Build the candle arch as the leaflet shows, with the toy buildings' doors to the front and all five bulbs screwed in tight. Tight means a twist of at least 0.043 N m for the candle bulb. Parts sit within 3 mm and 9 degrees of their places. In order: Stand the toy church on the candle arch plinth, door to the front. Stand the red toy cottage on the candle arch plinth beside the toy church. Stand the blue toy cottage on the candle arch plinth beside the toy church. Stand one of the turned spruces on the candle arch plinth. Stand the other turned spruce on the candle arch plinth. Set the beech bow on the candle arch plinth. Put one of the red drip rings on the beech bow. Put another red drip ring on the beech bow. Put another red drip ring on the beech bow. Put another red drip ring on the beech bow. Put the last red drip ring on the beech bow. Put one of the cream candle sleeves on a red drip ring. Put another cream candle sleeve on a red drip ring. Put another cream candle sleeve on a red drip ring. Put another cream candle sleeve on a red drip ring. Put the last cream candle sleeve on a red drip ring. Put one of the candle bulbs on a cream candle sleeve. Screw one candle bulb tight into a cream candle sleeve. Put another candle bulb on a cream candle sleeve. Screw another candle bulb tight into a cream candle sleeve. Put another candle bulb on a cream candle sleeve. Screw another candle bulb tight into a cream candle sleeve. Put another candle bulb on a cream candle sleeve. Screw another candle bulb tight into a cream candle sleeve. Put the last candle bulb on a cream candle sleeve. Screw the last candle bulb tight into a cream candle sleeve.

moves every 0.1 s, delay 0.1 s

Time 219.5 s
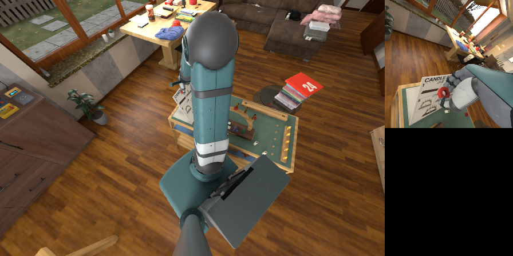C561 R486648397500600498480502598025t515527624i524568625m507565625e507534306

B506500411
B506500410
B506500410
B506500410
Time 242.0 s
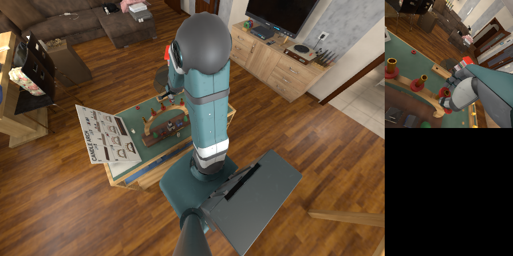C561 R468652381500600499463501593025t515528624i524567626m507567625e504533302

R500506500
R500506500
R500506500
R500506500
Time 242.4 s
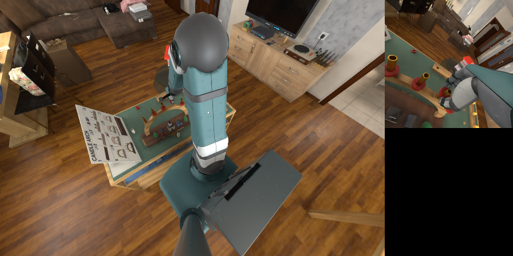C561 R468655381500600499463501593025t515528624i524567626m507567625e504534304

R501506500
R501506500
R500505500
R500505500
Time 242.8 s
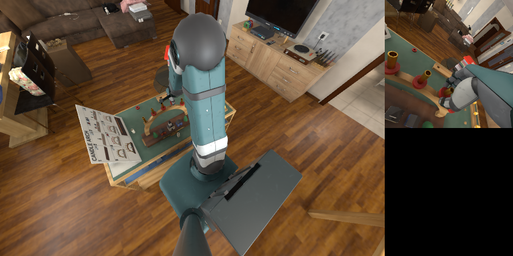C561 R469657381500600499463501593025t515528624i524567626m507567625e503535306

R500506500
R500506500
R500506500
R500506500
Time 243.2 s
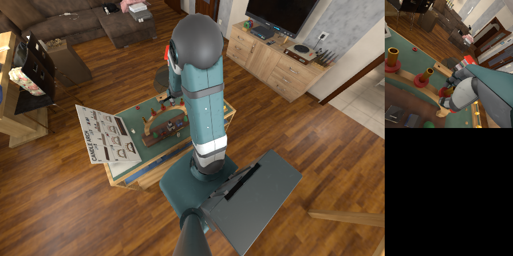C561 R468660381500600499463501593025t515528624i524567626m507567625e502535308

R500505500
hold
hold
hold
hold
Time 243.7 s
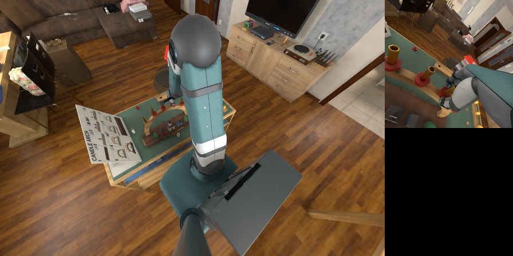C561 R468661381500600499463501593024t515528624i524567626m507567625e501536310

hold
Rt500505499i500497499m500497499
Rt500499500i500499500m500499500
Rt500498500i500502500m500502500
Rt500496500i500505500m500505500
Rt500495500i500506500m500506500
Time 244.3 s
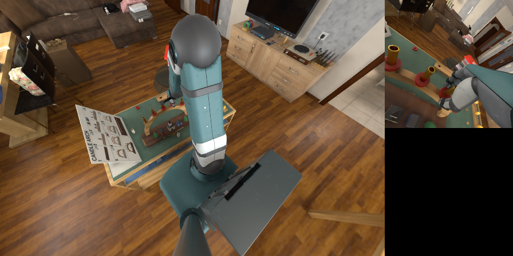C561 R468661381500600499463501593028t515525624i524569626m507569625e501536310

Rm500504500
Ri499501500m500501500
hold
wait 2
R500487500t500499500i500501500m500501500
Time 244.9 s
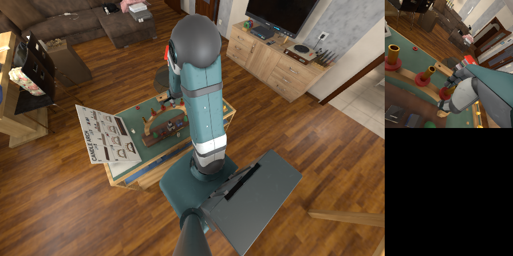C561 R468661381500600499463501593037t515521624i524573626m507573625e501536310

R500475500
R497471501500499500500t500499500
R493474502500498500500
R486480506500497500500
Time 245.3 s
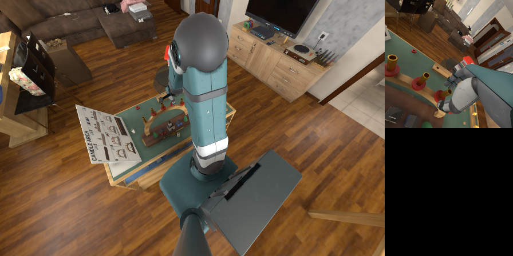C561 R468654381500600499463501593039t515520624i524574626m507574625e504534304

R481485507500497500500
R478495508500496500500
R476505509500496500500
R471515510500495500500
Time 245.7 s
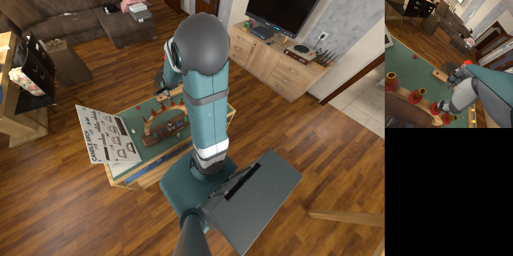C561 R461647384500600499459501591039t515520624i524574626m507574625e503533302

R465522513500494500500
R458528515500494500500
R455531516501494501500
R454533516501494501500
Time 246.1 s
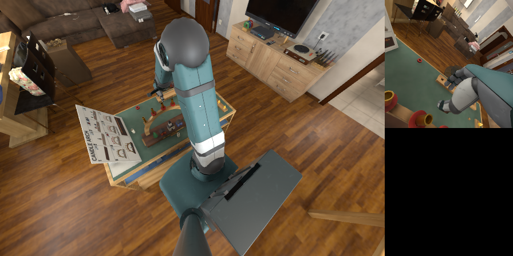C561 R448656389501600499451502587039t515520624i524574626m507574625e494539313

R454533516501494501500
R453533516501494501500
R454533516501494501500
R454533516501495501500
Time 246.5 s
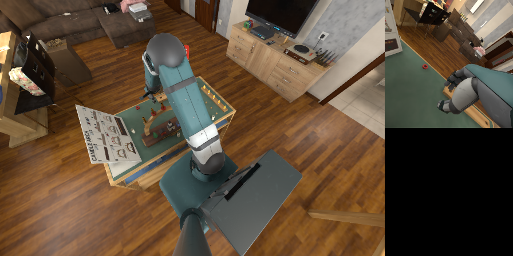C561 R430669396501600499444501583039t515520624i524574626m507574625e482551326

R454533516500495501500
R454533516501495501500
R454532516501496501500
R457531516501496501500
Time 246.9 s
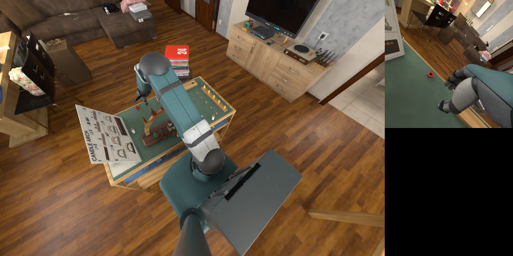C561 R411683403501600499438501579039t515520624i524574626m507574625e470568334

R460529514501497501500
R466525512501497501500
R472520510
R478515508501498501500
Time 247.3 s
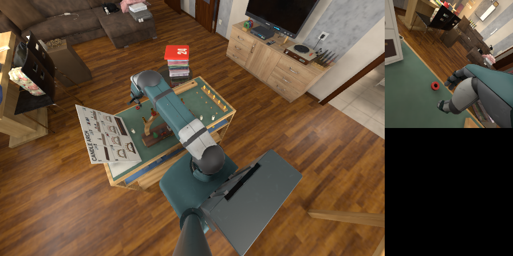C561 R395695409501600499434501575039t515520624i524574626m507574625e461586338

R484511506
R492505503
R497501501
hold
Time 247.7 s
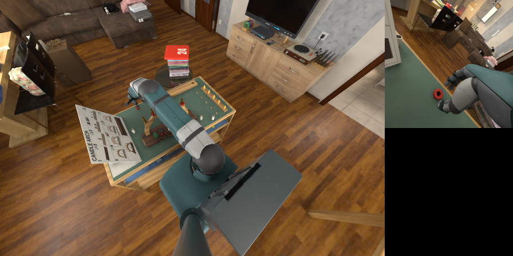C561 R388700412500600500433500574039t515520624i524574626m507574625e459596339

hold
hold
hold
hold
R497510504
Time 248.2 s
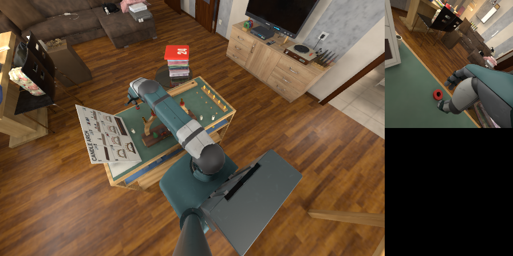C561 R388699412500600500433500574039t515520624i524574626m507574625e458596339

R495520507499500499500
R494526507
R494523506
R497519503500500500500
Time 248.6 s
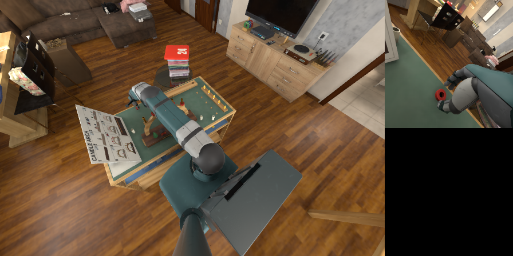C561 R386707414501600499433502574039t515520624i524574626m507574625e458605340

R499514502
R500508501
hold
hold
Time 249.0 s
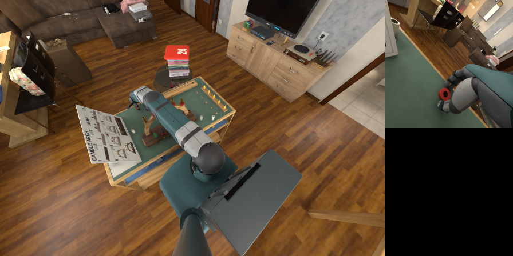C561 R385712415501600499433501574039t515520624i524573625m507574625e457612341

Rt500505500i500495500m500495500
R502501499
Rt500505500i500495500m500495500
Rt500504500i500494500m500495500
R501502500t500504500i500495500m500495500
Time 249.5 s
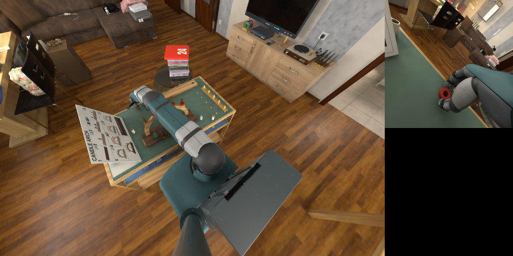C561 R385712415501600499433501574030t515525624i524570625m507569625e457611341

Rt500499500i500494500m499500500
Ri500496500m500501500
Rt500505499i500497499m500498499
Rt501510498i499496499m500495499
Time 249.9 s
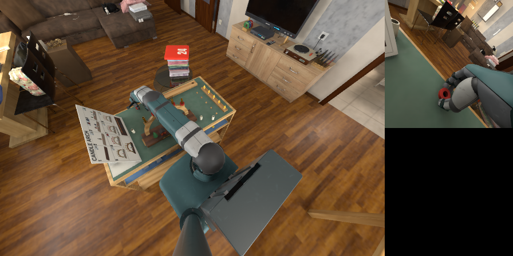C561 R385712415500600499433501574028t515524625i524566626m506568625e457612341

Rt501513497i499495498m500494498
hold
Ri499494498
Rt501510498
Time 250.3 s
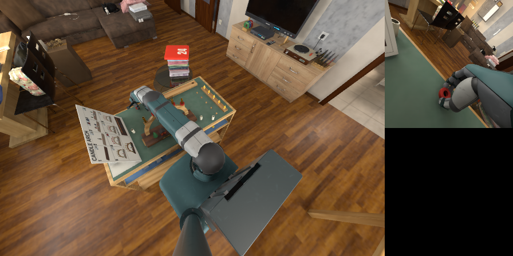C561 R385712415501600499433501574025t515527624i524566625m506566625e457612341

R501500499
R502492498
R503482496
R507472490
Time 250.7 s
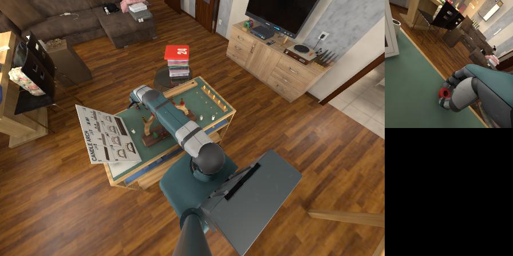C561 R386710414501600499433501574025t515526624i524566625m506566625e457610341

R512469482
R517467474500499500500
R521465468
R523464464499499499500
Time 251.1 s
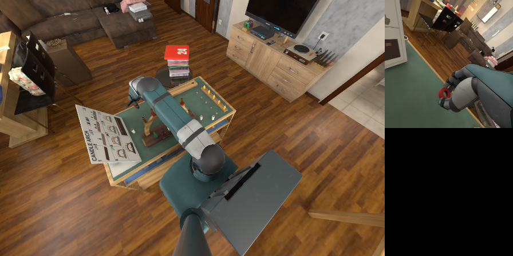C561 R391697406500600500432500574025t515526624i524566625m506566625e459591338

R524464464499499499500
R523465464
R523465464499498499500
R524465464
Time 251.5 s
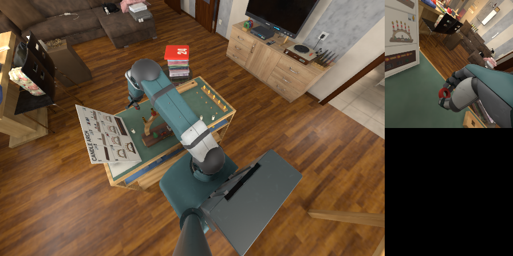C561 R401683391500600499431500573025t515526624i524566625m506566625e465569330

R524464464500498500500
R523464464
R523465464499498499500
R523466464499498499500
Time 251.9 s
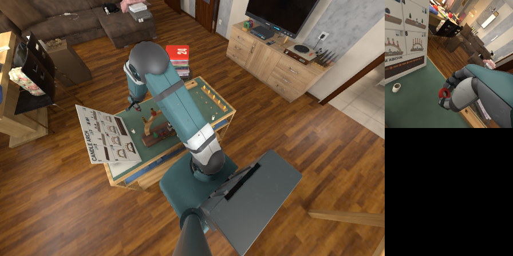C561 R411668377500600500430500571025t515526624i524566625m506566625e474552319

R523467465499498499500
R521471467
R518476470499498500500
R515483475
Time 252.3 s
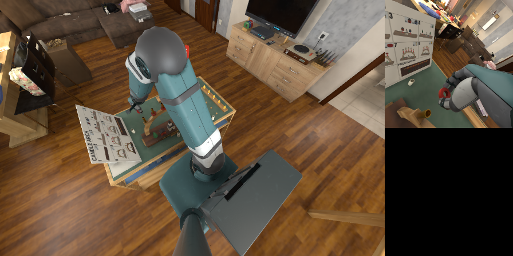C561 R420656363500600500428500569025t515526624i524566625m506566625e485539306

R513490479
R510499484499499499500
R507507488
R504512494
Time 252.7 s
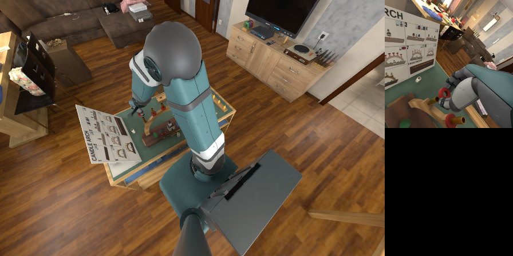C561 R425653355500600499427501568025t515526624i524566625m506566625e492535299

R501512498
R500508499
hold
R500500500
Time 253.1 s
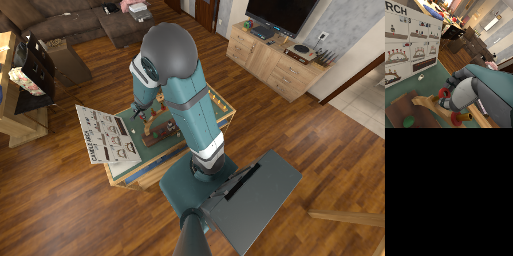C561 R426657354501600499427501568025t515526624i524566625m506566625e490535300

hold
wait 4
R501500500
R501502499
R501504499
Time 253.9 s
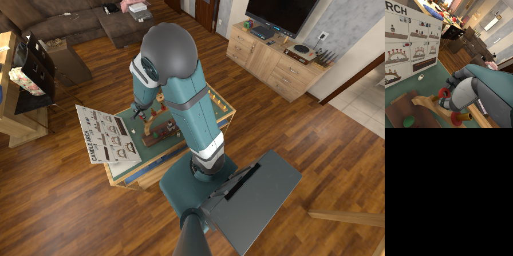C561 R426657354501600499427501568025t515526624i524566625m506566625e490535300

R500505500
R500506500
R500506500
R500506500
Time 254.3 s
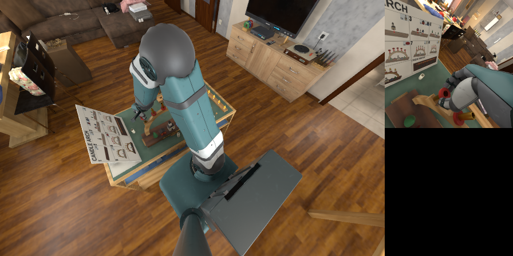C561 R426659354501600499427501568025t515526624i524566625m506566625e489536301

R500505500
R500506500
R500506500
R500506500
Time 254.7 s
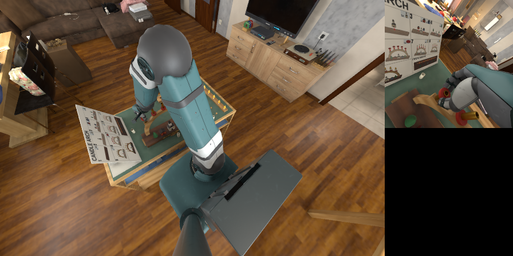C561 R426662354501600499427501568025t515526624i524566625m506566625e487537302

R500506500
R500506500
R500506500
R500506500
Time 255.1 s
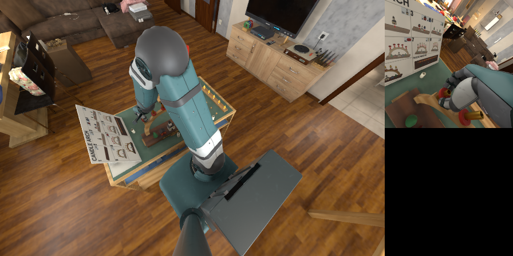C561 R426664354501600499427501568025t515526624i524566625m506566625e486538304

R500506500
R500505500
R501505500
R501506500
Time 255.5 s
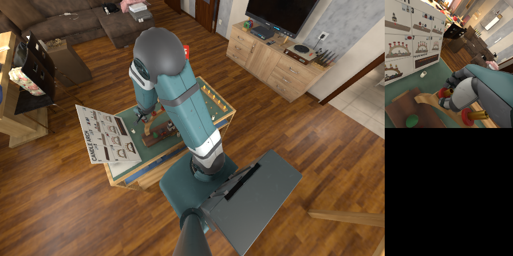C561 R426666354501600499427501568025t515526624i524566625m506566625e484539305

R500506500
R500506500
R500506500
R500506500
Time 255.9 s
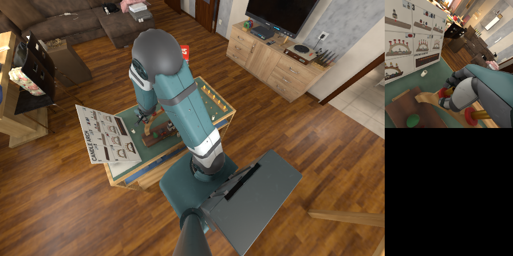C561 R426669354501600499427501568025t515526624i524566625m506566625e483540306

R500504500
R500502500
hold
hold
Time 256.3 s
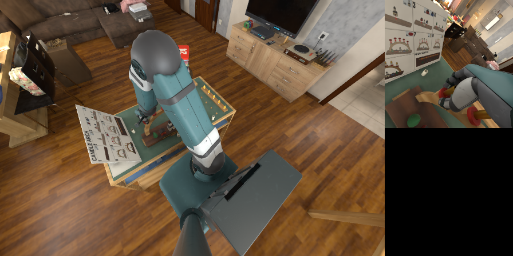C561 R426670354501600499427501568025t515526624i524566625m506566625e482541308

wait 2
Rt500506499i500498500m500497499
Rt499500500i500499500m500499500
Rt500498500i500502500m500502500
Rt500496500i500504500m500504500
Rt500495500i500506500m500506500
Rm500505500
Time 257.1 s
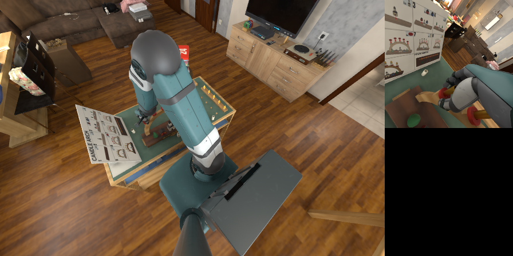C561 R426670354501600499427501568029t515524624i524568625m506568625e482541308

Rt500498500
hold
hold
hold
R500487500
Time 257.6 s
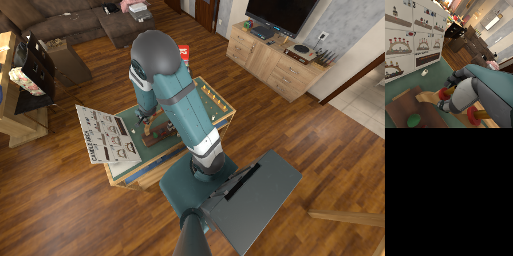C561 R426670354501600499427501568038t515520624i524573625m506573625e482541308

R500474500
R500467499
R500469499500499500500
R495475500
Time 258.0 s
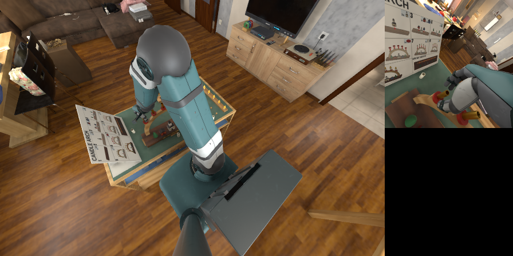C561 R426660354500600499427501568038t515520624i524573625m506573625e487537303

R490483501500498500500
R483492502500497500500
R477500502500497500500
R475508502500497500500
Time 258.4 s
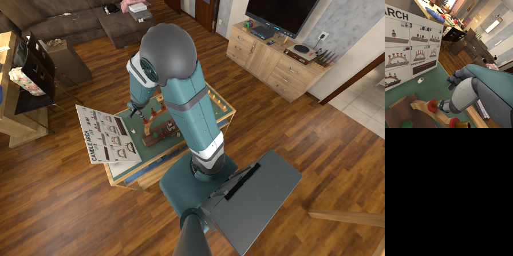C561 R421654354501600500425501566038t515520624i524573625m506573625e490535299

R476516501500497500500
R477526501500497500500
R476536501500497501500
R473544501501497501500
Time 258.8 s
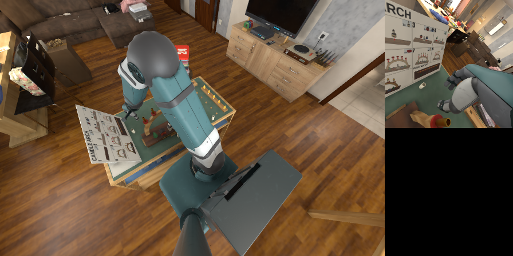C561 R411662355501600499422501562038t515520624i524573625m506573625e481540305

R472548501501496501500
R473547501
R475544501500497501500
R478537501
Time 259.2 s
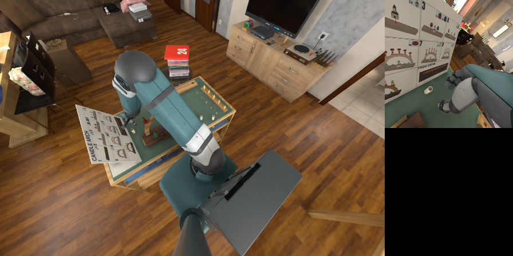C561 R400681356501600499419501559038t515520624i524573625m506573625e466553313

R482531500500498501500
R486524500
R490517500
R495509500501499500500
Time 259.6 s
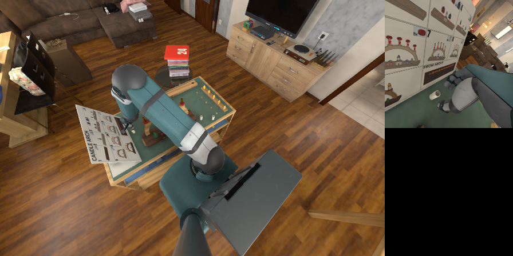C561 R393693356500600499418501557038t515520624i524573625m506573625e457564317

R498503500
hold
hold
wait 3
R497509502t500505500i500495500m500495500
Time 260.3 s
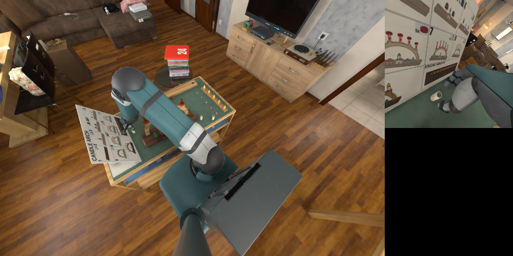C561 R392695356500600500417500556038t515520624i524573625m506573625e456567317

R494519504
R495525504t500502500i500499500m500500501
R497523502t500505499i499498499m500499499
R499518500t500500499i500499500m500499500
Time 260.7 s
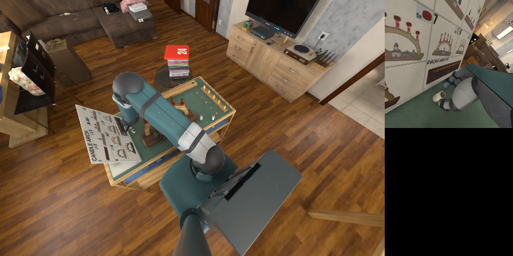C561 R390702357500600500417500556031t515524624i524569625m506570626e453572319

R500514500t500504499i500497499m500497499
R500508500t501506499i500496499m500496499
R500503500t501509499i499495499m500496499
Rm500497499
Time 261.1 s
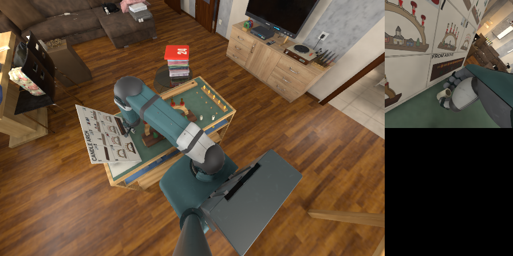C561 R390707357500600500417500556021t516530623i524565624m506566624e451577321

Rt499494501i500504501m500502501
hold
Rt499495501i501503501m500497501
Rt500498501i500501501m500496501
